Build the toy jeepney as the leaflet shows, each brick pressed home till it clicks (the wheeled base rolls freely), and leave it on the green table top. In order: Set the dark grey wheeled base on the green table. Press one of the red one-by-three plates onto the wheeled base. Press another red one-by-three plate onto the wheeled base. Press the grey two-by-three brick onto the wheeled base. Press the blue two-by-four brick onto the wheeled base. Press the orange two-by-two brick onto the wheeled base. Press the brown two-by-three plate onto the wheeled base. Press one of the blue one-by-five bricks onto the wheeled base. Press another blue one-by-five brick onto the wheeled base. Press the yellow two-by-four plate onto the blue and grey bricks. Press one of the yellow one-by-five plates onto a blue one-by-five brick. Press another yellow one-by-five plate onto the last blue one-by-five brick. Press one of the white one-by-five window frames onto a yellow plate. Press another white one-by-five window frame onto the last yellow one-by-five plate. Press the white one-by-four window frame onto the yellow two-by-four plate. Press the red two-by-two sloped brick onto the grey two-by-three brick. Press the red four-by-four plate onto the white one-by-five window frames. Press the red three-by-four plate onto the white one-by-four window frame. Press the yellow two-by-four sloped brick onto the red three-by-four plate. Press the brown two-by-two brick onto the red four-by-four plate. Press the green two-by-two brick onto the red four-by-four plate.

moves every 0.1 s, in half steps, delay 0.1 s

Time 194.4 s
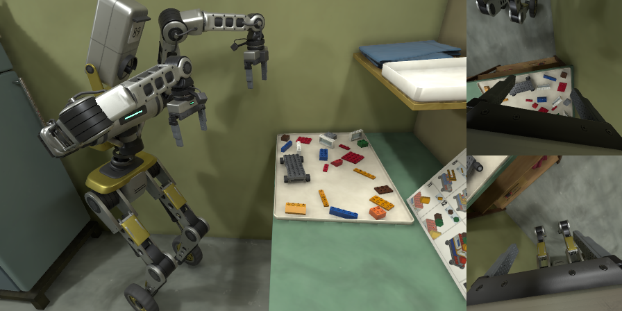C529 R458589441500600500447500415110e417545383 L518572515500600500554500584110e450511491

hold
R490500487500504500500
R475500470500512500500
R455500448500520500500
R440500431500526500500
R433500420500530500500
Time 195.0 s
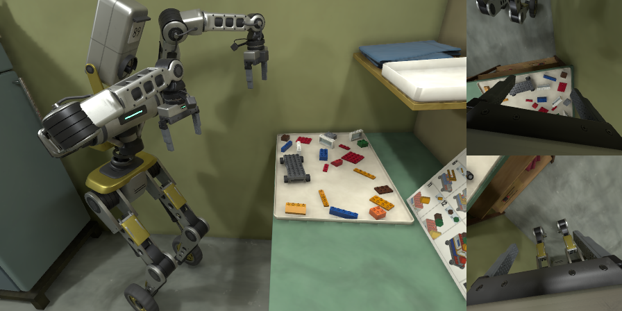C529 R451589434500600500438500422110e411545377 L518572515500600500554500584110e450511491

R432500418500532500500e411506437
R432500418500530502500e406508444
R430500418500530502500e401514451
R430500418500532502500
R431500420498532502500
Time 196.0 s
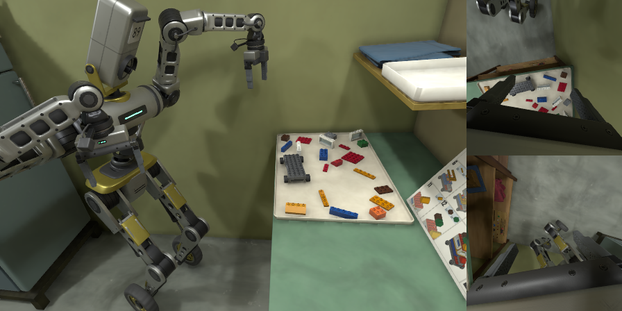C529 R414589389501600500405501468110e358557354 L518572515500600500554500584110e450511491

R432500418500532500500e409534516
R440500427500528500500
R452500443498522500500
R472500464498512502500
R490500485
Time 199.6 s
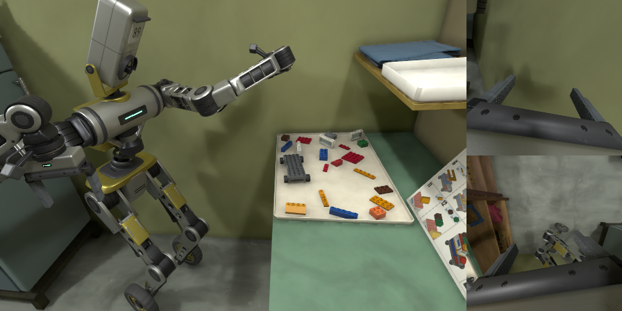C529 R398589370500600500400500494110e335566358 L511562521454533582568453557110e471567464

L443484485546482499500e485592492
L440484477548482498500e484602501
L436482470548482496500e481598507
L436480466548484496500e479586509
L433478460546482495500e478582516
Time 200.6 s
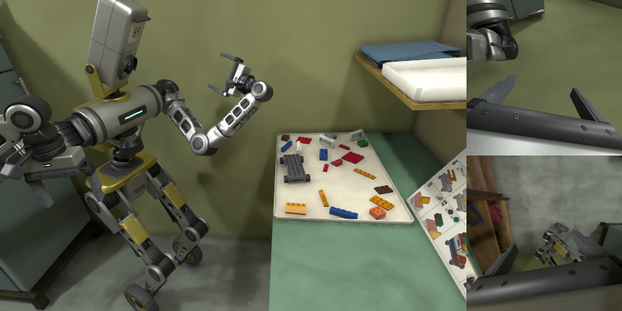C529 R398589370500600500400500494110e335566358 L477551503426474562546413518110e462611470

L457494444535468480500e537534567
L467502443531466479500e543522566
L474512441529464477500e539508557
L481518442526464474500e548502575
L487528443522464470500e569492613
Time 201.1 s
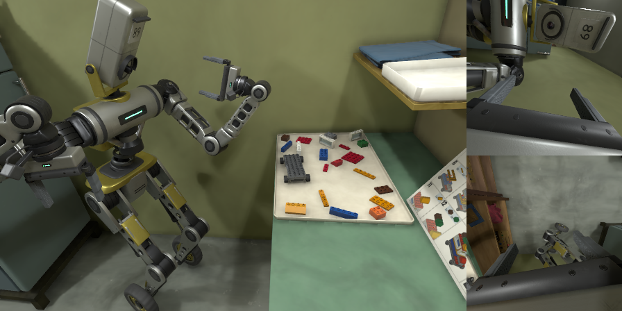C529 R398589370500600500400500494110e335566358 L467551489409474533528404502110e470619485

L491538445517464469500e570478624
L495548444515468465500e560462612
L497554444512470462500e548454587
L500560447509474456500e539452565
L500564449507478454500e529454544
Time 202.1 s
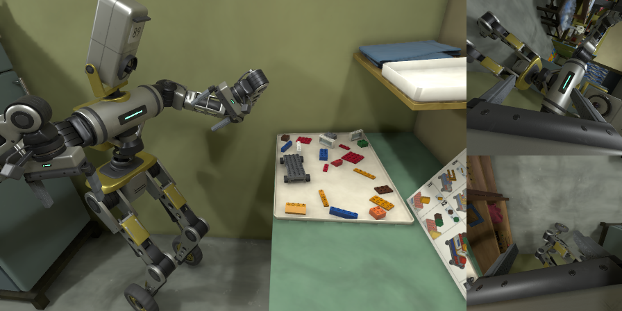C529 R398589370500600500400500494110e335566358 L466582461413548489454413482110e492601520

L526558474502500451500e515450508
L531552477502502451500e513448508
L535546480500504449500e513442504
L542540483500508449500e511442502
L546536487502508451500e508440501
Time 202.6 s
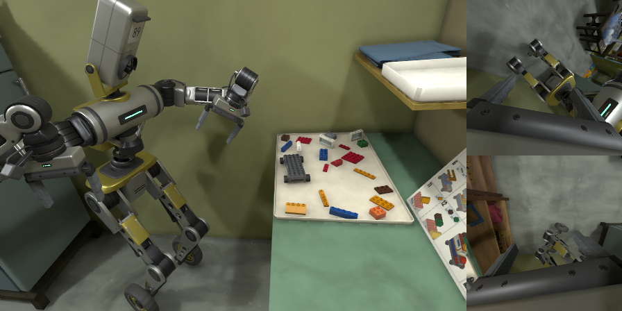C529 R398589370500600500400500494110e335566358 L474597454444582492419444483110e496587521

L551528490502510451500e505442505
L556522493502510451500e504442501
L554514493503510455500e500442502
L552510496504510459500e498444500
L544502497503510465500e496450503
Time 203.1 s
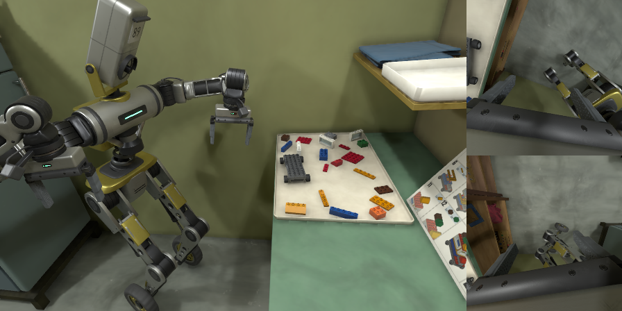C529 R398589370500600500400500494110e335566358 L488603452484599498402484491110e497571522

L535500501502508473500e496464503
L520498501500504486500e497476505
Le498488502
L500500500500500500500
hold
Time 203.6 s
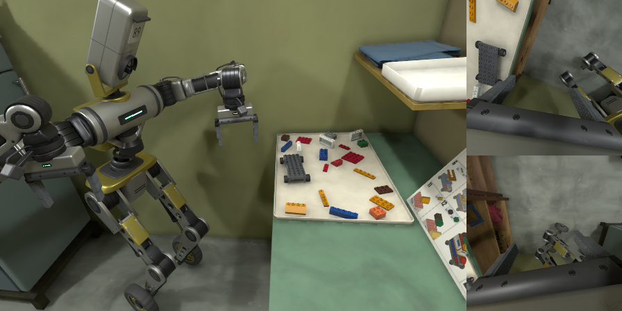C529 R398589370500600500400500494110e335566358 L494603452500600500400500495110e496562522

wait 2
B503500499
B513500497
B526500493
B539500490
B550499487
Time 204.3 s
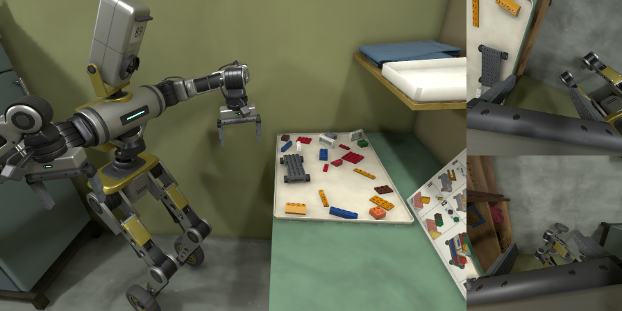C529 R400589368500600500400500494110e338566356 L496603449500600500400500496110e501562518

B558499485
B562499483
B563499483
B561499484
B555499486
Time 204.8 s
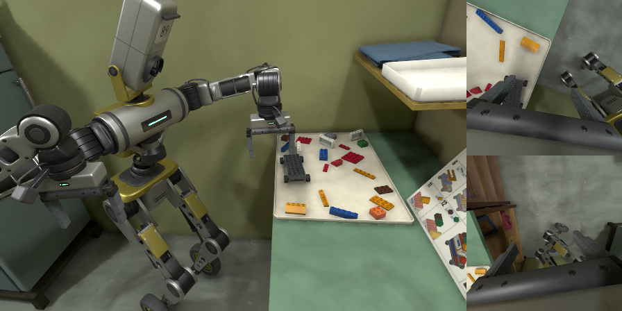C529 R420589349500600500400500500110e356566342 L521603424500600500400500502110e528562495

B546500488
B535500490
B522500494
B510500498
B510500501
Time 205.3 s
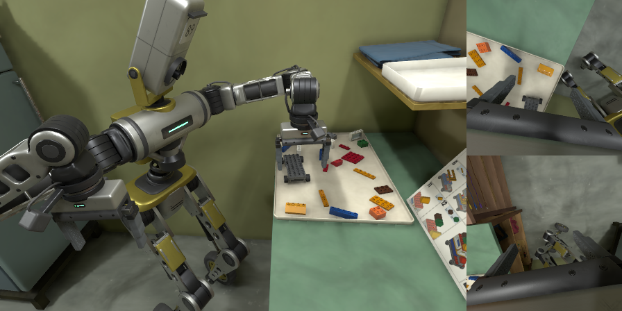C529 R434589335500600500400500504110e370566330 L538603406500600500400500506110e548562476

B523500503
B539500505
B549500506
B550500506
B542500505
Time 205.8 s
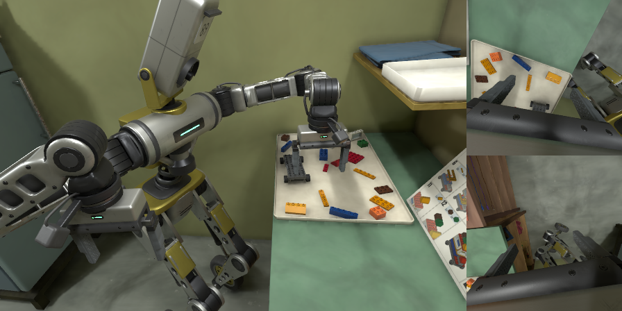C529 R447589326500600500400500503110e382566321 L550603398500600500400500505110e559562468

B527500504
hold
hold
hold
hold
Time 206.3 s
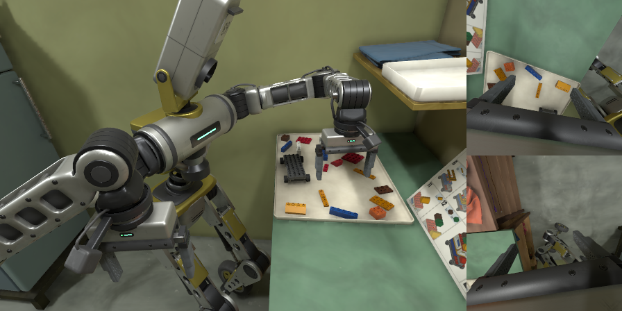C529 R458589319500600500400500502110e394566312 L560603392500600500400500504110e568562462

hold
hold
hold
E502512
E505536
E509560
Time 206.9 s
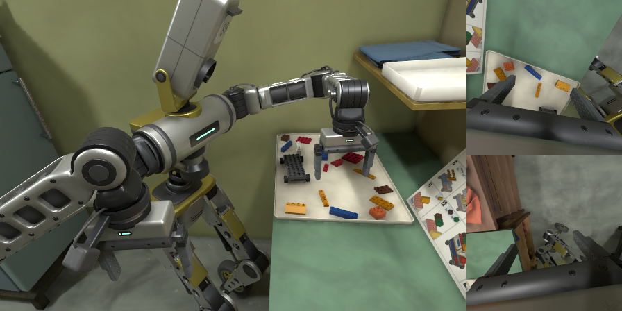C529 R458589319500600500400500502110e393566312 L560603392500600500400500504110e568562462

E510569
E508555
hold
hold
hold
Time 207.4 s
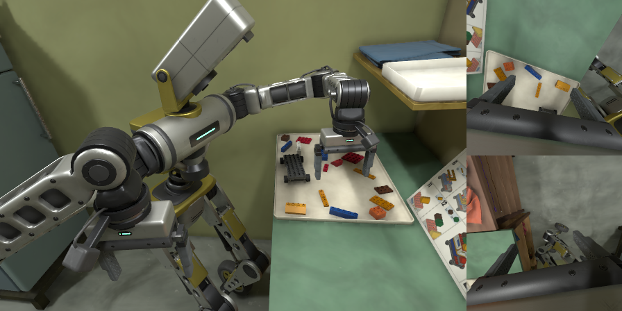C529 R458589319500600500400500502110e393566312 L560603392500600500400500504110e568562462

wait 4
R500498500
R500494500e500494500 L500502500e500498500
R500488500e500488500 Le500494502
R500484500e500482500 Le502490502
R500478500e500478500 Le502488502
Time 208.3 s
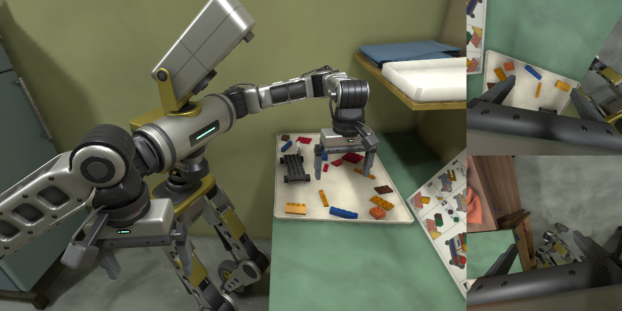C529 R458588319500600500400500502110e394565312 L560603392500600500400500504110e568562462

R500474500e500472500 Le502486502
R500470500e500468500 Le501484504
R500466500e500464500 Le501480504
R500462500e500462500 L500502500e500480502
R500460500e500460500 Le500478502
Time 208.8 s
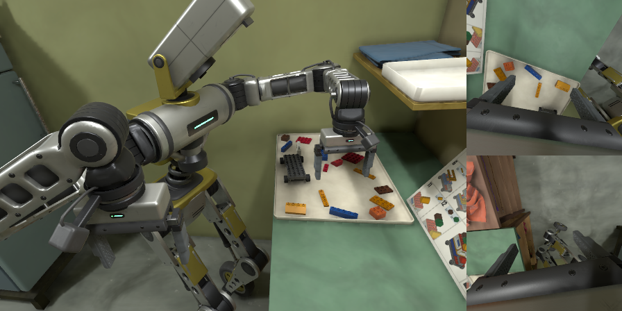C529 R458581319500600500400500502110e394557312 L560603392500600500400500504110e569558463

R500458500e502460500 Le500480502
R500456500e504462499 Le502480502
R500458500e504464499 Le502480502
R500462500e502466500 Le500482502
R500470500e500468500 Le500484500
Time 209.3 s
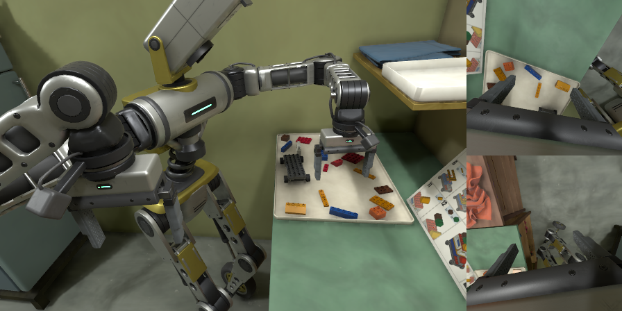C529 R458568319500600500400500502110e394547312 L560603392500600500400500504110e569552464

R500468500e500466500 Le500482500
R500464500e500462500 Le500480500
R500462500e498462500 L500500500e500478500
R500466500e498464500 Le500478500
R500470500e498466500 Le500480500
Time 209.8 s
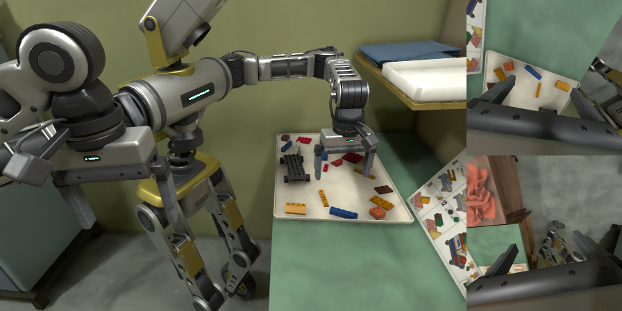C529 R458560319500600500400500502110e394537312 L560603392500600500400500504110e569547464

R500476500e496468501 L500498500e500480500
R500480500e496476501 Le500484500
R500486500e500484500 Le500490500
R500490500e502490500
hold
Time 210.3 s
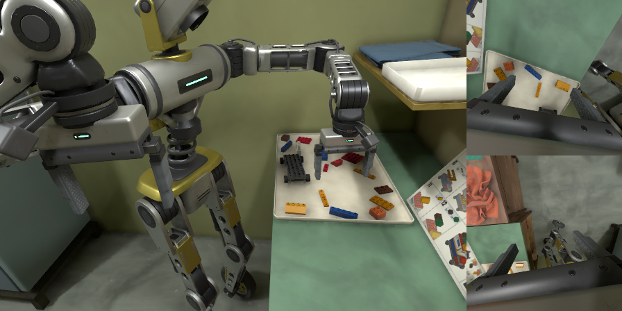C529 R458553319500600500400500502110e393530312 L560603392500600500400500504110e569542464

hold
hold
L495506517
L492516540
L487530566
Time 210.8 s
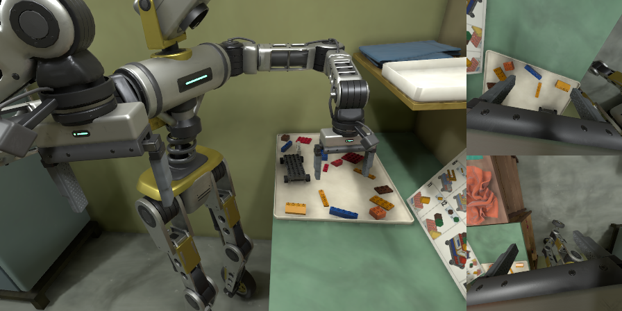C529 R458552319500600500400500502110e393529312 L560604393500600500400500504110e569542465

L484538583500500500472
L481540589
L482540591
L481542589
L481542589
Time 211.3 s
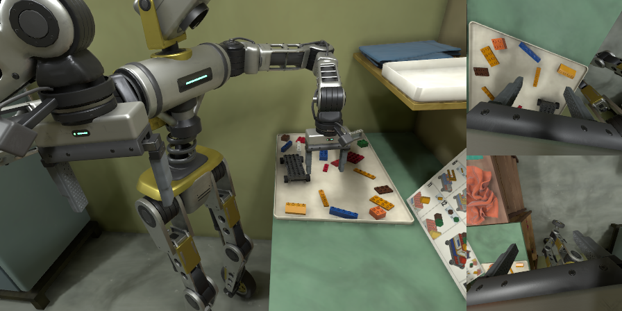C529 R458552319500600500400500502110e393529312 L555613414500600500400500504082e567545485

L481540589
L480540592
L482540591
L481542589
L481542589
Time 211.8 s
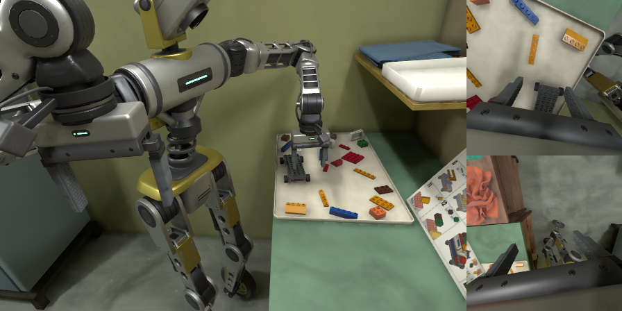C529 R458552319500600500400500502110e393529312 L550625439500600500400500504082e557546507

L481540587
L482536583
L486534572
L491526555500502500500
L493518536
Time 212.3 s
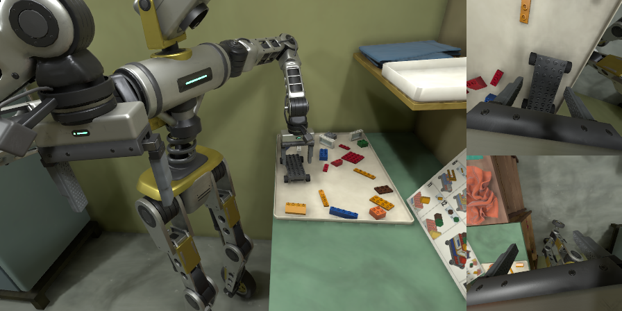C529 R458552319500600500400500502110e393529312 L545635461500600500400500504082e544542522

L496508519
L499502506
hold
hold
L502508500
L504518499
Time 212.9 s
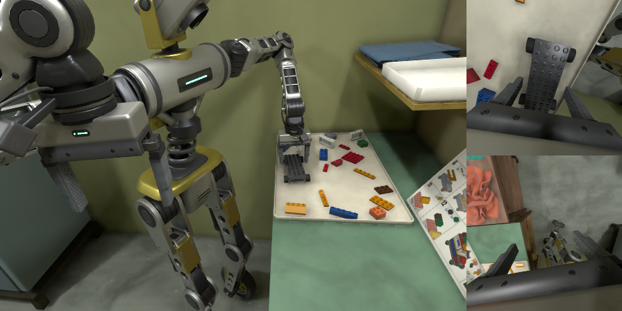C529 R458552319500600500400500502110e394529312 L544637466500600500400500505082e542540525

L502526502
L500526500
L500520500
L500512500
hold
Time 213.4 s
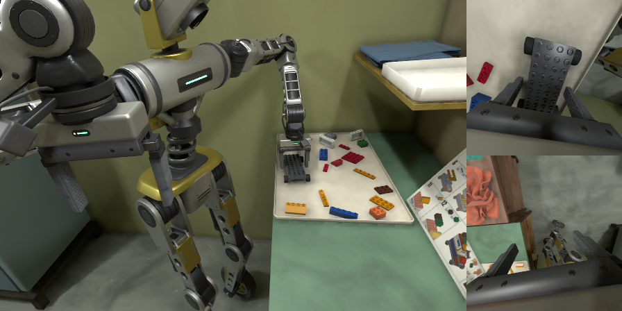C529 R458552319500600500400500502110e394529312 L545643466500600500400500505082e544542522

hold
L500500500500500500460
L500500500500500500460
L500500500500500500460
L500500500500500500490
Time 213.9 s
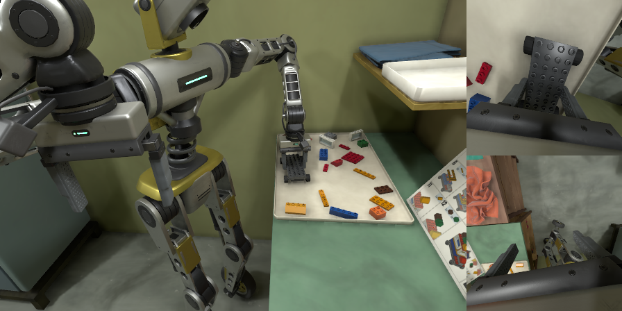C529 R458552319500600500400500502110e394529312 L545644466500600500400500504062e545543522

L500500500500500500490
L500500500500500500490
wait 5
L500484500
L499468496
L502458471500504500500
L505458444500506500500
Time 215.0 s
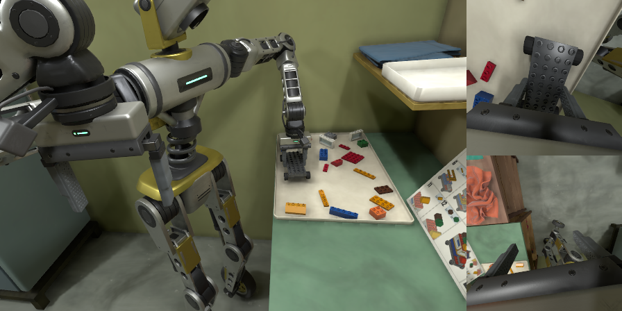C529 R458552319500600500400500502110e394529312 L545641466500600500400500505062e543541523

L508472419500508500500
L509486404500508500500e561532429
L510496396500508500500e567532407
L512498396500508498500
L510500396500508500500
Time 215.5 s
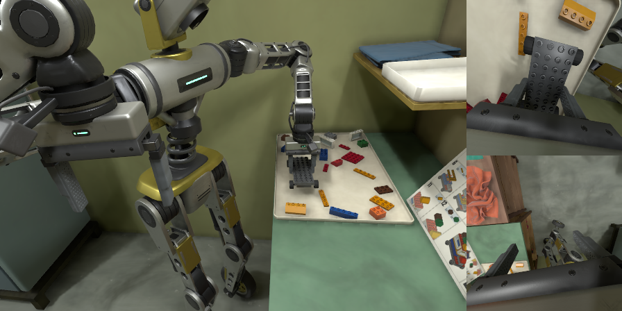C529 R458552319500600500400500502110e394529312 L547634442500600500401500512062e555547509

L510500398500508500500
L510498398500508500500
L510498398498506500500
L510498396498506498500
L510500396500508498500
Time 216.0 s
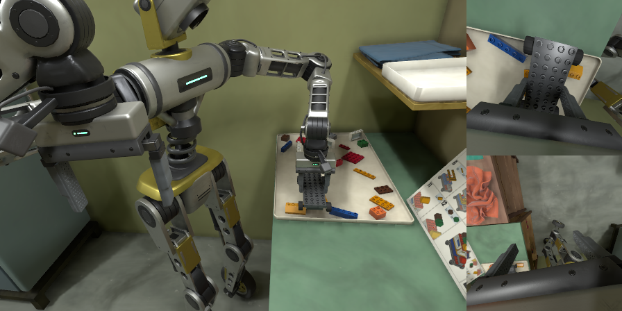C529 R458552319500600500400500502110e394529312 L550634414500600500402500519062e565554483

L510500398500508500500
L510500398498508500500
L510498398498508500500
L508500398500508498500
L510502398500508498500
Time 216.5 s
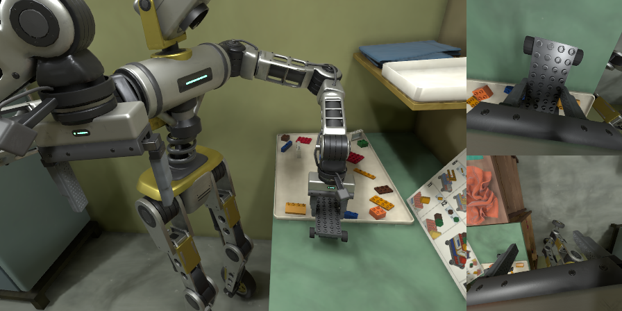C529 R458552319500600500400500502110e394529312 L553634387500600500403499526062e565558457

L511508400498508498500
L508522419498508500500
L505534442498508500500
L504538469
L502538491
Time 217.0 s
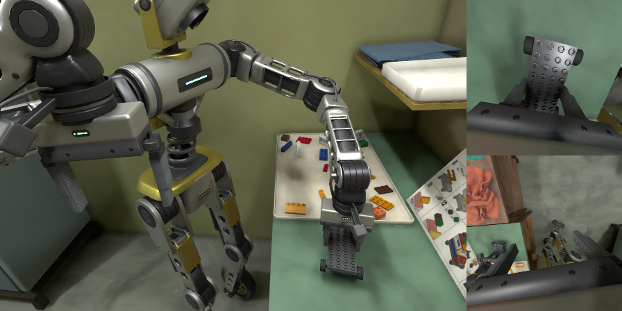C529 R458552319500600500400500502110e394529312 L554639366500600500405500532062e557562435

L502528502500500498500
L500516502
L500506500
hold
hold
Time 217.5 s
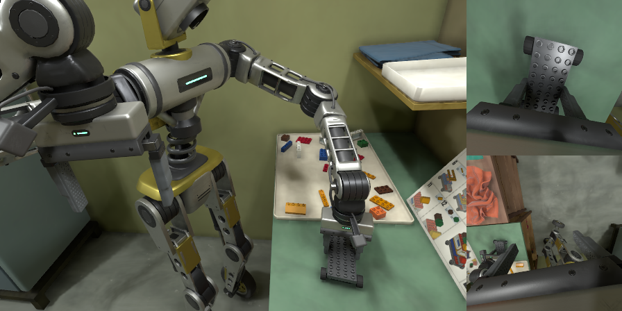C529 R458552319500600500400500502110e394529312 L555645365500600500406500533062e554565433

hold
hold
hold
L500502500500500500518
hold
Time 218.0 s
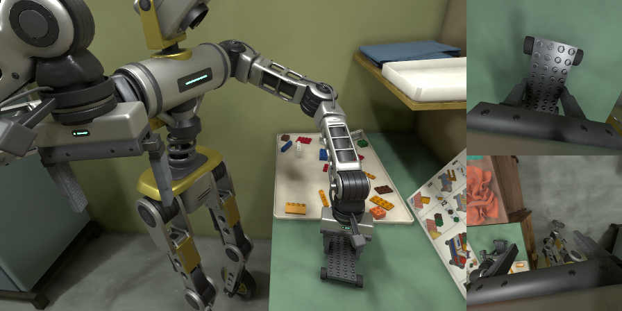C529 R458552319500600500400500502110e394529312 L555645365500600500406500533062e555565433

hold
hold
L500492500
L500474500
L504456509
L507452535500502500500
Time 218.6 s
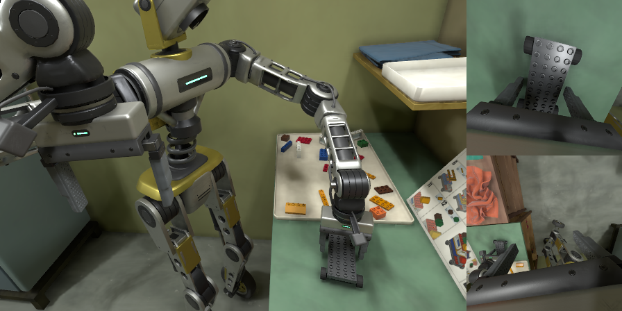C529 R458552319500600500400500502110e394529312 L555643365500600500406500533080e555564433

L513462565
L518480588500502500500e539476584
L522496602502504502460
L521504606502504502460
L521506606500502500464
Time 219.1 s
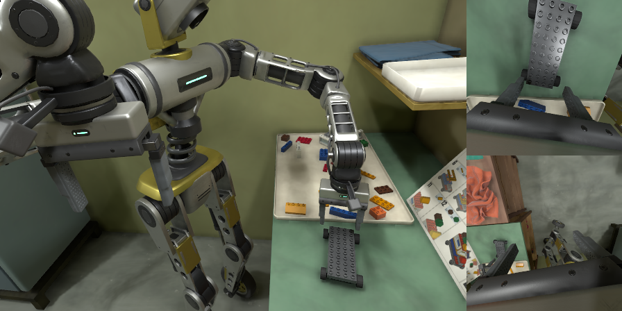C529 R458552319500600500400500502110e393529312 L558635380501600499406501534077e564557451

L521506606500502500500
L521508606
L521508606500504502500
L521506606
L523506606502504500500
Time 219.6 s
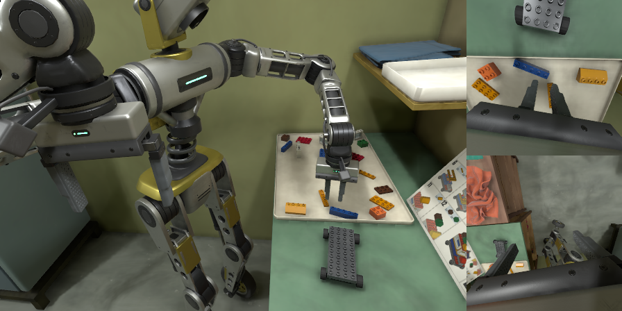C529 R458552319500600500400500502110e393529312 L563636409500600500407500537026e566554479

L523506606
L521506604500502500500
L521506604500502500500
L521506606500504500500
L521506604
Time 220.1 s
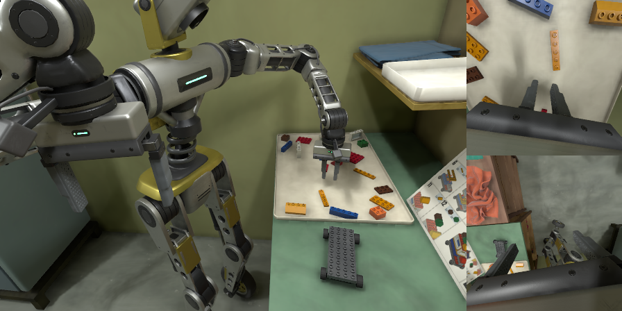C529 R458552319500600500400500502110e393529312 L569638437500600500408500540026e559549503

L519506594500502500500
L518506580500502500500
L514506560502504502500
L508506539
L504504518
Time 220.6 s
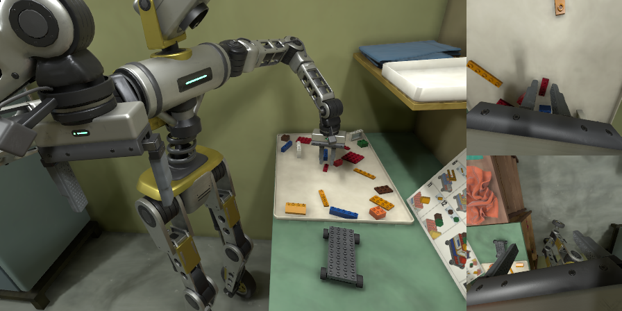C529 R458552319500600500400500502110e393529312 L575639462500600499409501542026e549544517

hold
hold
L500508498
L500518498
L500526500500498500500
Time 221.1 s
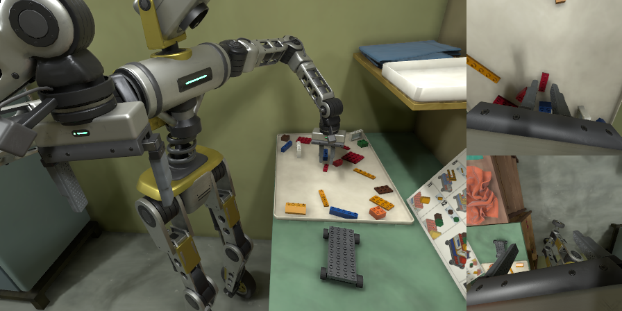C529 R458552319500600500400500502110e393529312 L575640465500600500410500543026e549544518

L500528500
L500522500
L500512500
hold
hold
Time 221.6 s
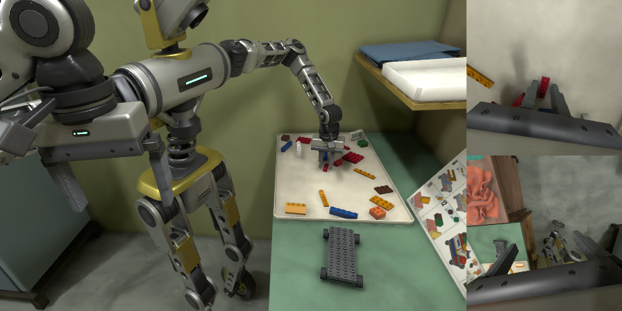C529 R458552319500600500400500502110e393529312 L575646465500600500409500542026e551546515

L500500500500500500474
hold
hold
hold
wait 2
L500484500
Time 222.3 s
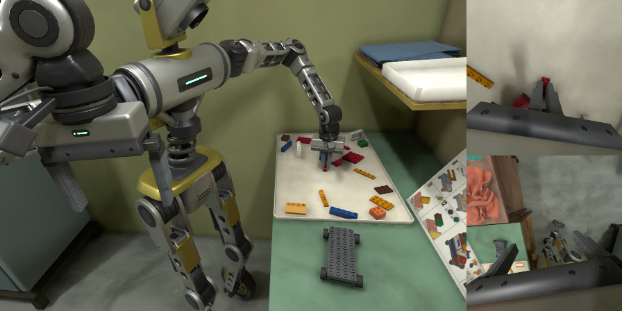C529 R458552319500600500400500502110e393529312 L575646465500600500409500542008e551546515

L499468494
L496458472
L491458445500498500500
L486468419e529506464
L483482404500498500500e542508445
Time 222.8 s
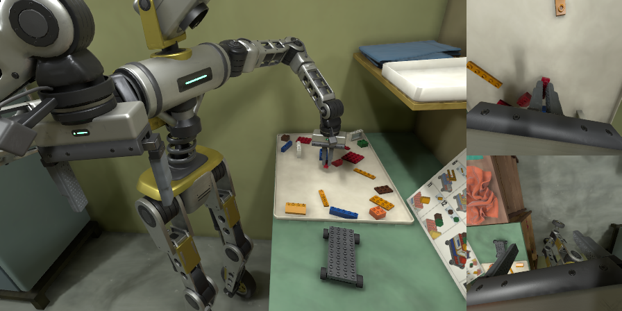C529 R458552319500600500400500502110e393529312 L574639459500600500409500542008e551545515

L484490397500498500500
L482496398500498500500
L482496398
L482496398500498500500
L484496397500496500500
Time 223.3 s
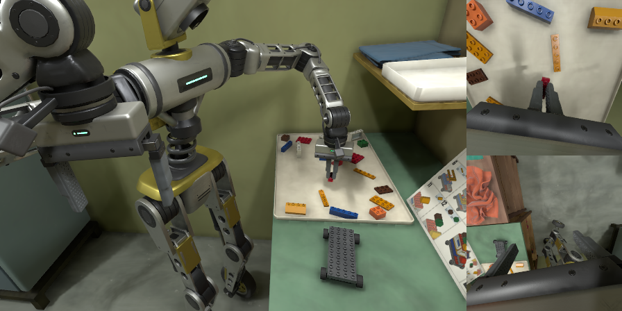C529 R458552319500600500400500502110e394529312 L569636432500600500408500540008e562549497

L484496397
L482496398498498500500
L482494398498498498500
L482494398500498498500
L483494395500498500500
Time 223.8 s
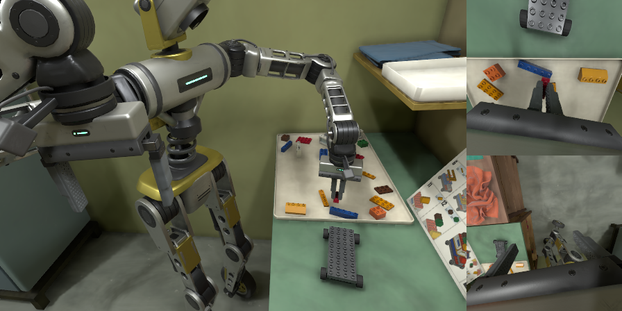C529 R458552319500600500400500502110e394529312 L565634405500600500407500538008e567555473

L484496397500498500500e490506400
L484496397e482504402
L482496398498498498500e475506403
L482496398498496500500
L484496397
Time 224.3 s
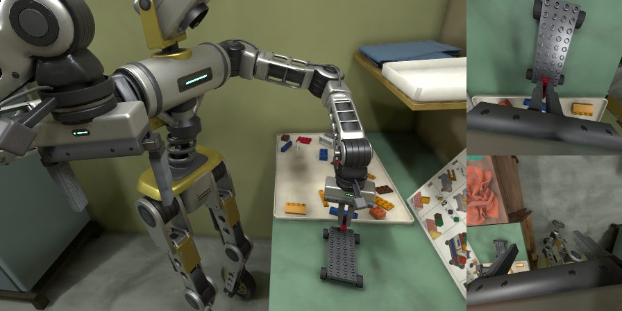C529 R458552319500600500400500502110e393529312 L560633377500600500407500536008e563557446

L484498399500498500500
L485506405500498498500
L486512419
L491520447498498498500
L496524470
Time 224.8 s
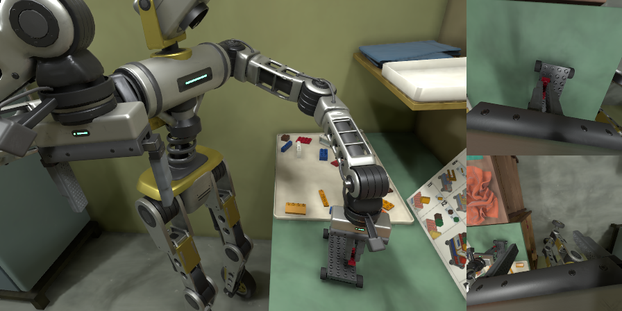C529 R458552319500600500400500502110e393529312 L555634351500600501406499534008e548559420

L502518489
L502506498
hold
hold
hold
hold
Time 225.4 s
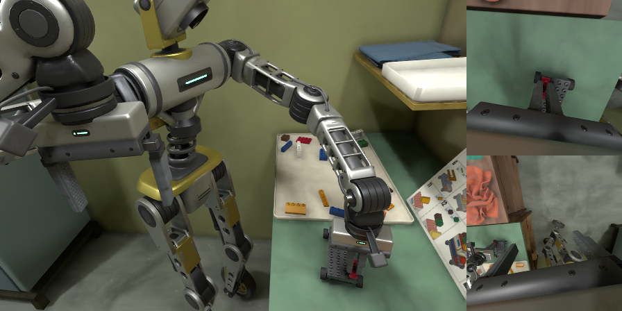C529 R458552319500600500400500502110e393529312 L555637348500600500406500533008e543561416

hold
L500502500
L502506500
L500508500
L500506500
L502504500
L504506499
